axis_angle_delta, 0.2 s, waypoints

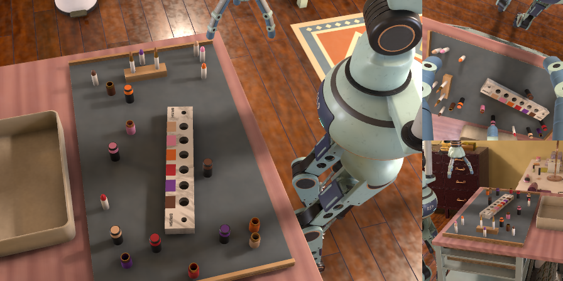R 345 -31 288, 0 0 -100, 0 100 0, 142, tips 0 -82 147, 71 41 147, -71 41 147. Base. Camera 471 923 1073, -4 -61 -79, -100 5 2

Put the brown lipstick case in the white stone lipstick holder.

position: 0.0 0.1 0.0
base: 3.0 1.2 6.0
